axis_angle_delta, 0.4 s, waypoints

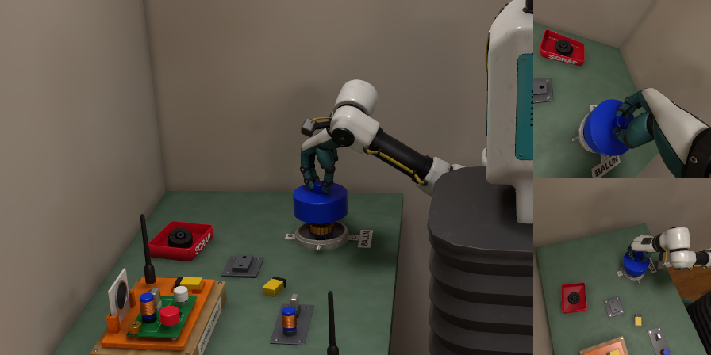R 403 -340 121, 0 0 -100, 76 -65 0, 16, tips 14 30 124, 24 62 125, 6 61 125, -10 43 56, -22 42 51. Base. Camera 65 1303 827, 24 -89 -38, -97 -24 -6

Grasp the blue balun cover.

position: 0.1 -0.1 -1.7; gripper: 0.1; thumb: 0.2 2.0 -0.7; index: -0.2 -1.0 -0.3; middle: 0.0 -0.8 -0.4; ring: 0.0 0.0 0.0; little: 0.1 0.0 0.0
base: 0.0 0.0 0.0
